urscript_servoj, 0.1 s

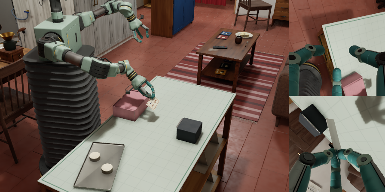R joints 84 26 -110 105 60 -99 30, 617 -142 153, 73 -20 -66, 2 96 -26, 0, tips 0 -7 146, 4 5 146, -6 1 146. L joints 102 66 -86 127 -142 114 22, 475 344 335, 45 14 -88, 89 -4 45, 50, tips 0 33 146, 29 -16 147, -29 -17 147. Torso joints 413. Base. Camera 875 -1741 1097, -16 85 -50, 98 18 -1
servoj([1.4705, 0.4488, -1.9226, 1.8391, 1.0412, -1.7275, 0.5272]) # right
rq_move(255) # right
set_thumb([0.000, -0.007, 0.146]) # right
set_index([0.004, 0.005, 0.146]) # right
set_middle([-0.006, 0.001, 0.146]) # right
servoj([1.7781, 1.1551, -1.4967, 2.2199, -2.4769, 1.9820, 0.3783]) # left
rq_move(165) # left
set_thumb([0.000, 0.033, 0.146]) # left
set_index([0.029, -0.016, 0.147]) # left
set_middle([-0.029, -0.017, 0.147]) # left
set_torso([0.413])
set_base([0.000, 0.000, 0.0000])

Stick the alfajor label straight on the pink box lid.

servoj([1.4884, 0.2885, -1.9559, 1.9308, 1.3310, -2.0460, 0.7732]) # right
rq_move(214) # right
set_thumb([0.000, 0.012, 0.134]) # right
set_index([-0.019, -0.011, 0.126]) # right
set_middle([0.020, -0.011, 0.126]) # right
servoj([1.7750, 1.1560, -1.4971, 2.2211, -2.4783, 1.9790, 0.3807]) # left
rq_move(164) # left
set_index([0.028, -0.017, 0.147]) # left
set_middle([-0.029, -0.016, 0.147]) # left
set_torso([0.414])
set_base([0.000, 0.000, 0.0001])
